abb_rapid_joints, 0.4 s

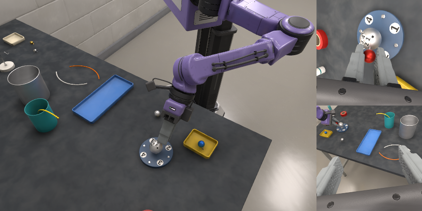R joints 142 66 77 135 111 42 -4, 373 -29 365, 37 82 -44, 91 -41 2, 94. L joints 95 121 81 119 45 72 -58, 376 613 67, 45 32 -84, -55 -64 -54, 20. Torso joints 658. Camera 506 974 636, -20 -64 -75, -95 30 -1
T_ROB_R: MoveAbsJ [141.9,66.1,77.3,135.4,110.9,42.2,-3.9], vmax, fine, tool0;
T_ROB_R: g_MoveTo 94.0;
T_ROB_L: MoveAbsJ [95.3,120.7,81.2,119.4,44.6,71.7,-58.0], vmax, fine, tool0;
T_ROB_L: g_MoveTo 20.4;
Set_torso [658.0];

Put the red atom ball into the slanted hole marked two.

T_ROB_R: MoveAbsJ [141.8,66.1,77.2,135.4,110.9,42.2,-3.9], vmax, fine, tool0;
T_ROB_L: MoveAbsJ [95.3,120.1,81.0,119.2,44.1,71.9,-57.2], vmax, fine, tool0;
T_ROB_L: g_MoveTo 35.4;
